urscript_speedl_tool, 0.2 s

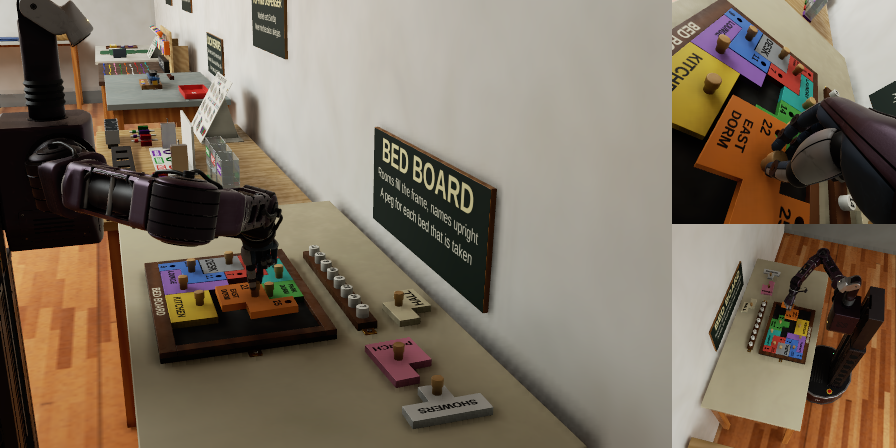R -155 542 1286, -1 100 0, -5 0 100, 11, tips 13 29 105, 19 52 105, 2 53 104, -8 34 53, -18 33 49. Base. Camera 641, 0 32 95, 100 0 0

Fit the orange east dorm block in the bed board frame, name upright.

speedl(in_tool([-0.004, 0.008, 0.083, 0.00, 0.00, 0.00]), a=5)
rq_move(255)
set_thumb([0.000, 0.000, 0.000])
set_index([0.000, 0.000, 0.000])
set_middle([0.000, 0.000, 0.000])
set_ring([0.000, 0.000, 0.000])
set_little([0.000, 0.000, 0.000])
set_base([0.000, 0.000, 0.00])
